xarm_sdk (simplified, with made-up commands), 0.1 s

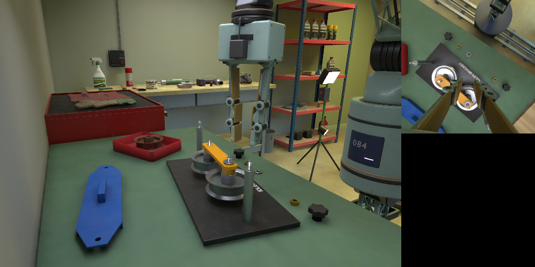R 752 81 141, 2 0 -100, -41 91 0, 37. Camera 1119 573 314, -43 -86 -28, -89 45 0
arm.set_servo_cartesian([751.9, 81.3, 141.1, -179.7, 0.9, -155.8])
arm.set_gripper_position(180)

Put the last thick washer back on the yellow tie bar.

arm.set_servo_cartesian([707.8, 54.6, 126.1, -179.9, 0.2, -155.8])
